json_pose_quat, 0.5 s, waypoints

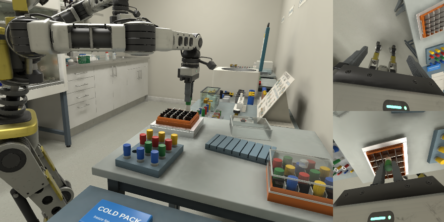R 558 -272 134, -1 1 -100, -78 -62 1, 20. L 402 27 326, 0 0 -100, 0 -100 0, 110. Base. Camera 25 -983 337, 50 82 -28, 86 -51 3
{"right": {"position": [0.558, -0.272, 0.134], "rotation": [0.000, 0.901, -0.435, -0.007], "gripper": 0.020}, "left": {"position": [0.402, 0.027, 0.326], "rotation": [0.000, -1.000, 0.000, 0.000], "gripper": 0.110}, "base": [0.000, 0.000, 0.000]}

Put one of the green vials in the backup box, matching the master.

{"right": {"position": [0.593, -0.258, 0.125], "rotation": [-0.001, 0.901, -0.434, -0.001], "gripper": 0.016}}
